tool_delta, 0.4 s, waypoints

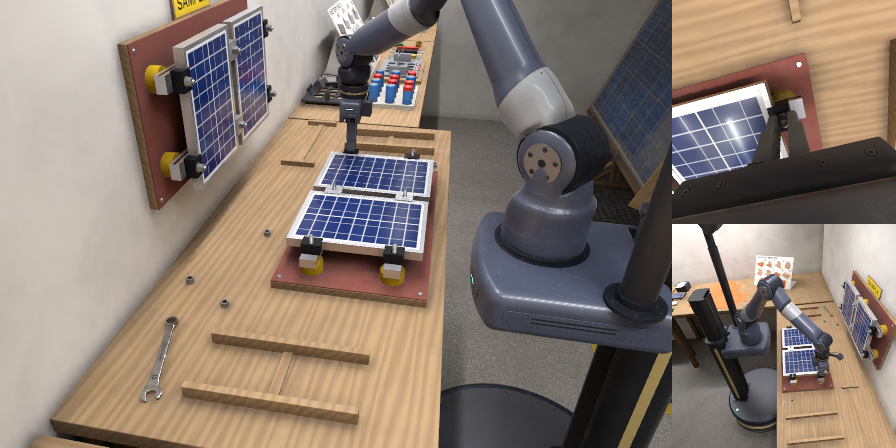R 41 511 1221, -1 100 0, 16 0 99, 12. Base. Camera 604, 0 52 86, 100 -1 0

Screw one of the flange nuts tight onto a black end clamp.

R500500500500500512488 B501500500
